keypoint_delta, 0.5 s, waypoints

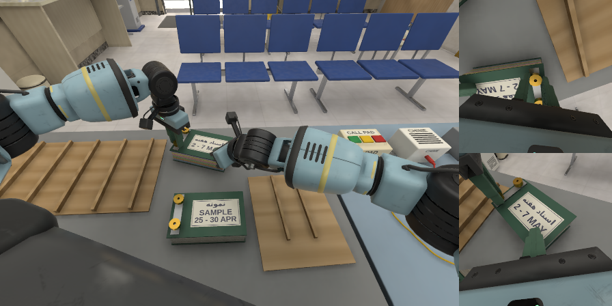R -37 438 402, -48 66 58, 76 -2 65, 0. L -172 431 440, -1 100 0, -79 0 61, 23. Base. Head 18 48. Camera 506, 0 74 67, 100 0 0

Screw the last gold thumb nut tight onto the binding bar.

R500499500498502496505502501 L500500500491500512509500488 B500500500
